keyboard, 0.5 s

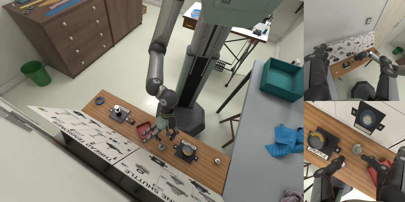R 91 689 239, 2 92 -39, -100 -1 -7, 40, tips 0 -34 145, 23 103 129, 0 24 147, -23 103 129. L 338 120 325, -77 50 -40, -48 -5 88, 126, tips 0 76 145, 23 -74 147, 0 -74 147, -23 -74 147. Base. Camera 756, 3 83 56, 100 -4 0

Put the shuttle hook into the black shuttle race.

R> a1 f8 s5 x10 thumb 0 2 -1 middle 0 -2 0
